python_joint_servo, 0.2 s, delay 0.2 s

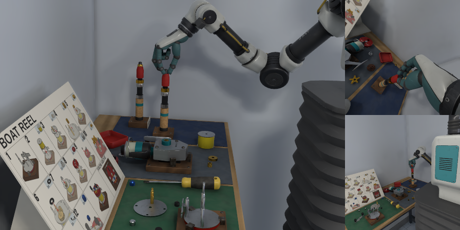R joints 25 33 109 34 -91 7, 517 -365 1037, 3 -1 -100, 100 7 3, 6, tips 15 35 124, 24 55 125, 6 56 123, -10 40 65, -21 39 58. Torso joints 396. Base. Camera 564 1038 1334, -5 -95 -31, -100 4 4
arm.servo_j([0.435, 0.580, 1.905, 0.594, -1.594, 0.115])
arm.gripper.move(0.006)
arm.move_thumb(0.015, 0.035, 0.124)
arm.move_index(0.024, 0.055, 0.125)
arm.move_middle(0.006, 0.056, 0.123)
arm.move_ring(-0.010, 0.040, 0.065)
arm.move_little(-0.021, 0.039, 0.058)
torso.move(0.396)
base.move(0.000, 0.000, 0.000)

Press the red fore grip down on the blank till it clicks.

arm.servo_j([0.411, 0.572, 1.878, 0.593, -1.574, 0.105])
arm.gripper.move(0.004)
arm.move_thumb(0.015, 0.037, 0.123)
arm.move_middle(0.006, 0.056, 0.125)
arm.move_little(-0.022, 0.039, 0.059)
torso.move(0.395)
